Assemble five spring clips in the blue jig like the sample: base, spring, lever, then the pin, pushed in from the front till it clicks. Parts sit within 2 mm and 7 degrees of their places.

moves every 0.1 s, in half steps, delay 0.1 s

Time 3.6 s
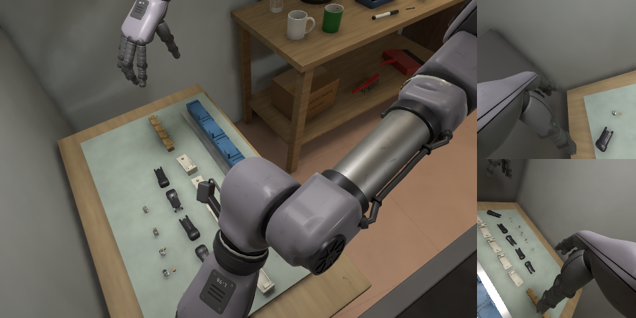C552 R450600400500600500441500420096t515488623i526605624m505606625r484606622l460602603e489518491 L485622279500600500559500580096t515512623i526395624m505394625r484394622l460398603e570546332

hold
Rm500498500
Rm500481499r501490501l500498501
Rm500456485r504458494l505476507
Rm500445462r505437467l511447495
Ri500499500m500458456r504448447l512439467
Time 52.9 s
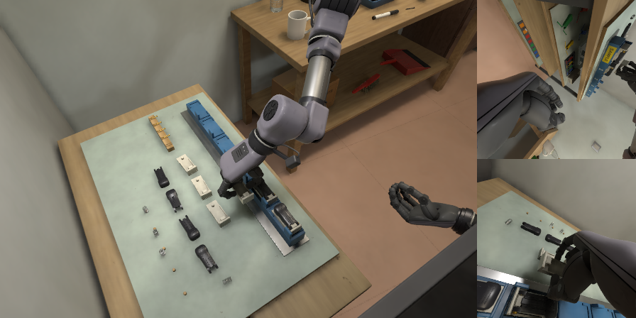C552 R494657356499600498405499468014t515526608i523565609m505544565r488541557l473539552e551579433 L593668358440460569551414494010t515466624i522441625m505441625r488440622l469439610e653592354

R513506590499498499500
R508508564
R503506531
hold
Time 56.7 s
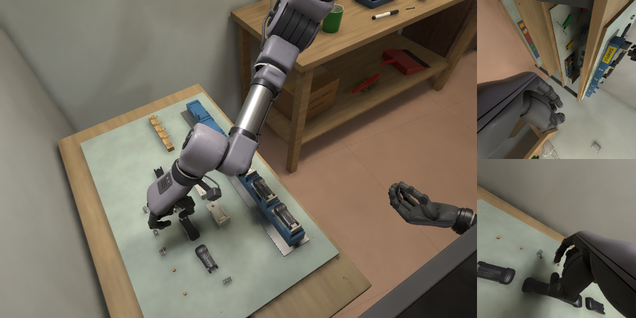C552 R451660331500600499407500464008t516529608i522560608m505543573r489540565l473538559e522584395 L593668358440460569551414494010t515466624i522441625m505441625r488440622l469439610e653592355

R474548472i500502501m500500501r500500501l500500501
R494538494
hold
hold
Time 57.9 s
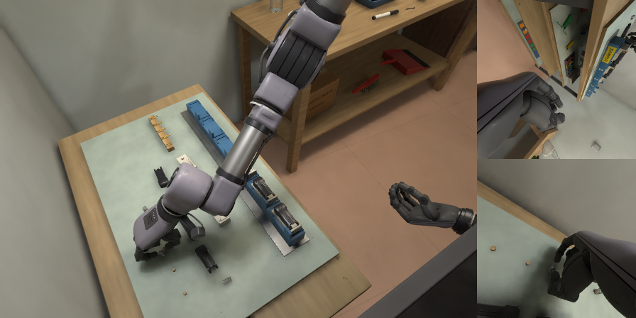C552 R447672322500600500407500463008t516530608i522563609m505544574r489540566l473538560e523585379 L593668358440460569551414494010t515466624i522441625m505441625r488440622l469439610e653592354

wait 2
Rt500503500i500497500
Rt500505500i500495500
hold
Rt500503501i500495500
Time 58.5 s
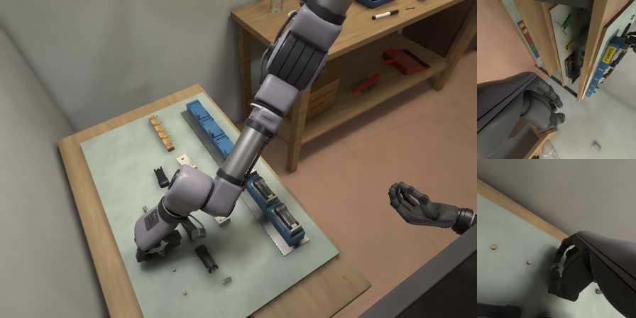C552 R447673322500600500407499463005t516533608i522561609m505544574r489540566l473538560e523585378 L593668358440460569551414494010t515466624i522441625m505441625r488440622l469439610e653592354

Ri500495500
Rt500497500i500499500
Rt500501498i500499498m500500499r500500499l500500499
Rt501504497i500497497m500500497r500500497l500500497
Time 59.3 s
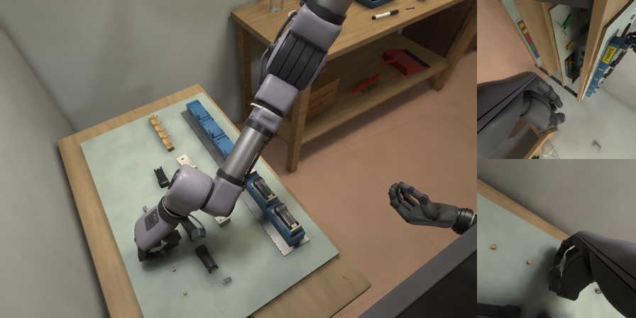C552 R447673322500600500407500464000t516535607i522556608m505544571r489540562l473538557e523585379 L593668358440460569551414494010t515466624i522441625m505441625r488440622l469439610e653592354

R504430510m500500497r500500497l500500498
R516412524t501506498i499494497m500500497r500501497l500500498
R538426547m500500497l500501498
R561456575501498499500
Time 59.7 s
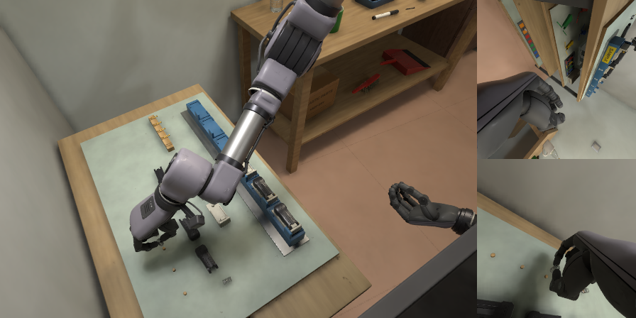C552 R448660325499600500407499464000t515535608i522556609m505544567r489540559l473538554e523585392 L593668358440460569551414494010t515466624i522441625m505441625r488440622l469439610e653592354

R574488594m500500497r500501498l500501498
R577502599
R575506601
R572504598t502506498m500501499r500501499l500501499
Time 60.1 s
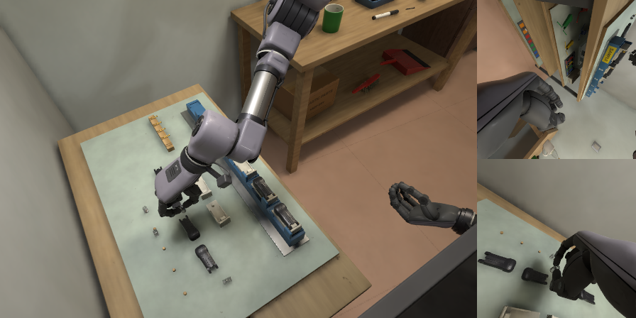C552 R464654345499600500407499463000t515535608i522556609m505544563r488542557l472539552e528578424 L593668358440460569551414494010t515466624i522441625m505441625r488440622l469439610e653592354

R574504596
R575506598
R575506595
R572504592
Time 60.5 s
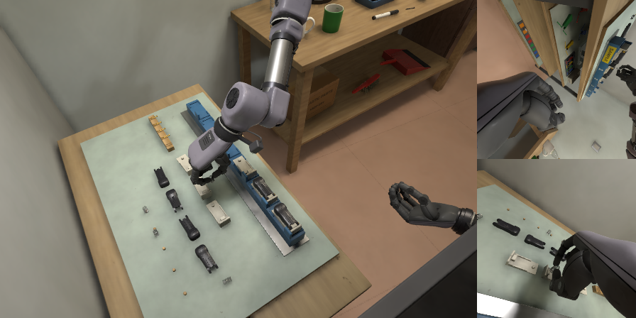C552 R479655366499600500407499463000t515535608i522556609m505545563r488543556l472540551e534567442 L593668358440460569551414494010t515466624i522441625m505441625r488440622l469439610e653592354

R562508582
R545514560
R527514535
R512508514
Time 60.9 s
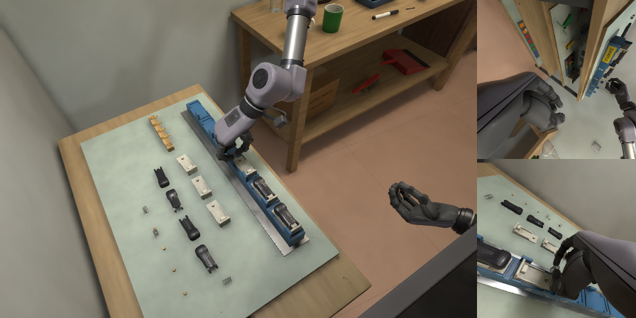C552 R490657381499600500407500463000t515535608i522556609m505545563r488543556l472540551e540561450 L593668358440460569551414494010t515466624i522441625m505441625r488440622l469439610e653592354

hold
hold
hold
R500512497
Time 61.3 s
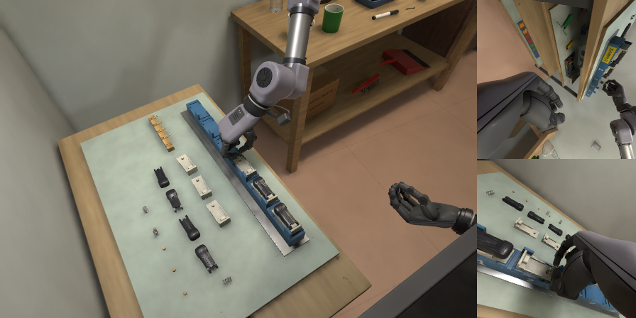C552 R492658383500600500407500463000t515535608i522556609m505545563r488543556l472540551e541560451 L593668358440460569551414494010t515466624i522441625m505441625r488440622l469439610e653592354

R499522496
R500522497
R501516499
R500508500
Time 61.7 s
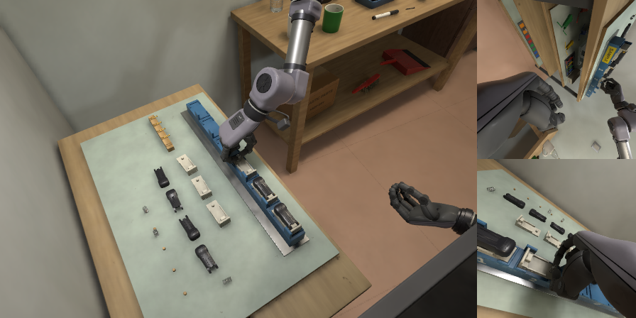C552 R492661382500600500407500463000t515535608i522556609m505545563r488543556l472540551e543563449 L593668358440460569551414494010t515466624i522441625m505441625r488440622l469439610e653592354

hold
hold
Rt502505498i500495497
Rt501502499i500498499
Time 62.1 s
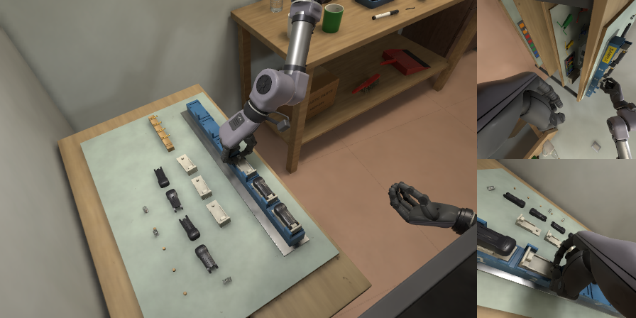C552 R492662382500600500407500463000t515535608i522556609m505545563r488543556l472540551e543564449 L593668358440460569551414494010t515466624i522441625m505441625r488440622l469439610e653592354

Rt500499500i500501500
hold
Rt500499500i500501500
Rt500499500i500501500
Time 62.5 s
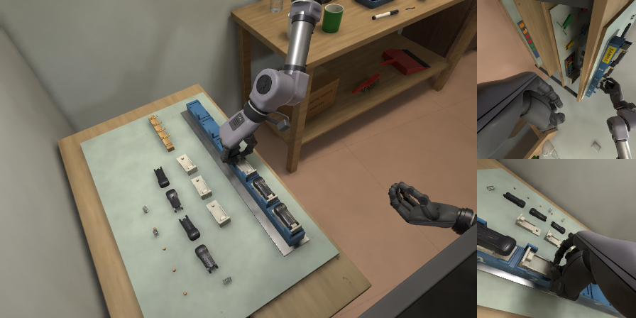C552 R492662382500600500407500463002t515534608i522557609m505545563r488543556l472540551e543564449 L593668358440460569551414494010t515466624i522441625m505441625r488440622l469439610e653592354

Rt500497500i500503500
Rt500495500i500504500
Rt500497500i500504500m500500502r500499502l500499501
Rt500499500m500499506r500499505l500499504
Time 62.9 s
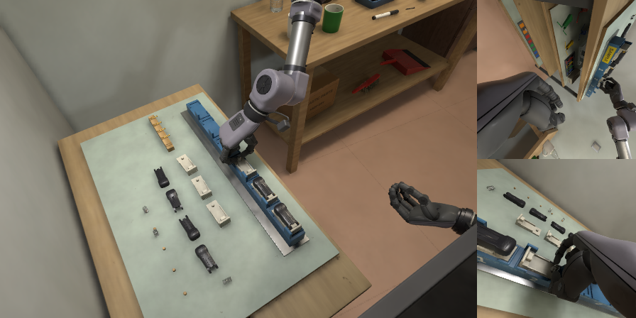C552 R492662382500600500407500463008t515530608i522561609m505545563r488542556l472540551e543564449 L593668358440460569551414494010t515466624i522441625m505441625r488440622l469439610e653592354

R501496499r500499505l500499504
R497476492m500500506r500499506l500499505
R490458476t500499500i500502500m500500506r500499505l500499504
R476468441500498500500t500496500i500505500r500499504l500499504
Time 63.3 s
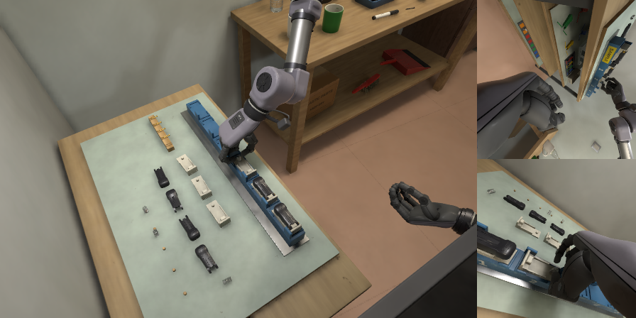C552 R492659381500600500407500463008t515530608i522562609m505544570r489541562l473539556e542563449 L593668358440460569551414494010t515466624i522441625m505441625r488440622l469439610e653592354

R467490407t500493501i500507500
R463502386500496500500t500494500m500500501r500500501
R461506385500496500500m500500501r500500501
R459506388
